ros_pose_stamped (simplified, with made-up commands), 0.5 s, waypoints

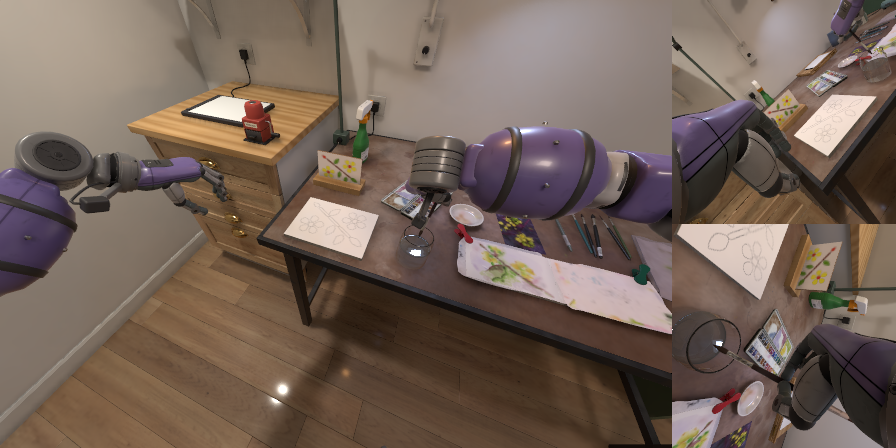R 501 -366 175, -4 -78 -62, 94 19 -30, 0, tips 18 37 106, 19 54 108, 6 45 63, -10 43 56. L 619 132 189, 13 -25 -96, -45 85 -28, 32, tips 15 -23 124, 21 -70 126, 4 -70 125, -13 -71 122. Base. Camera 176 -22 522, 66 -19 -72, -28 -96 0
right_pose: {position: {x: 0.5011, y: -0.3664, z: 0.1751}, orientation: {x: 0.520, y: 0.736, z: -0.366, w: 0.234}}
right_gripper: {position: 0.0000}
right_thumb: {thumb_x: 0.0184, thumb_y: 0.0374, thumb_z: 0.1059}
right_index: {index_x: 0.0190, index_y: 0.0540, index_z: 0.1077}
right_middle: {middle_x: 0.0064, middle_y: 0.0446, middle_z: 0.0630}
right_ring: {ring_x: -0.0100, ring_y: 0.0427, ring_z: 0.0558}
left_pose: {position: {x: 0.6191, y: 0.1317, z: 0.1894}, orientation: {x: -0.240, y: 0.960, z: -0.138, w: 0.034}}
left_gripper: {position: 0.0318}
left_thumb: {thumb_x: 0.0149, thumb_y: -0.0234, thumb_z: 0.1244}
left_index: {index_x: 0.0213, index_y: -0.0703, index_z: 0.1257}
left_middle: {middle_x: 0.0040, middle_y: -0.0701, middle_z: 0.1252}
left_ring: {ring_x: -0.0126, ring_y: -0.0708, ring_z: 0.1216}
base: {forward: 0.0000, left: 0.0000, turn_left: 0.000}

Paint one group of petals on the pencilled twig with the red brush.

right_pose: {position: {x: 0.4885, y: -0.3594, z: 0.1163}, orientation: {x: 0.517, y: 0.737, z: -0.367, w: 0.234}}
right_thumb: {thumb_x: 0.0184, thumb_y: 0.0484, thumb_z: 0.1009}
right_index: {index_x: 0.0218, index_y: 0.0410, index_z: 0.0978}
right_ring: {ring_x: -0.0100, ring_y: 0.0428, ring_z: 0.0557}
left_pose: {position: {x: 0.6192, y: 0.1313, z: 0.1896}, orientation: {x: -0.240, y: 0.960, z: -0.139, w: 0.034}}
left_thumb: {thumb_x: 0.0150, thumb_y: -0.0237, thumb_z: 0.1244}
left_middle: {middle_x: 0.0040, middle_y: -0.0702, middle_z: 0.1252}
left_ring: {ring_x: -0.0127, ring_y: -0.0707, ring_z: 0.1215}
